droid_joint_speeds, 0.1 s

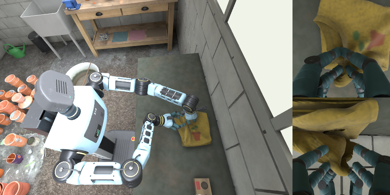R joints 87 3 -110 88 20 -67 11, 585 100 922, 86 19 -47, -21 98 0, 43, tips 18 -30 131, 19 30 131, -19 29 131, -19 -30 131. L joints 74 6 -51 49 47 -99 132, 639 113 944, 14 3 -99, 21 -98 0, 0, tips 18 4 131, 19 -5 132, -19 -3 129, -19 14 129. Torso joints 670. Base. Camera 486 -233 1805, -14 49 -86, 99 8 -11

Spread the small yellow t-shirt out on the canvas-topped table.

[0.00, 0.00, 0.00, 0.00, 0.00, 0.00, 0.00, 0.64, 0.000, 0.027, -0.005, 0.000, -0.041, -0.005, 0.000, -0.047, -0.015, 0.000, 0.041, -0.010, 0.00, 0.00, 0.00, 0.00, 0.00, 0.00, 0.00, 1.00, 0.000, 0.000, 0.000, 0.000, 0.000, 0.000, 0.000, 0.000, 0.000, 0.000, 0.000, 0.000, 0.000, 0.000, 0.000, 0.00]
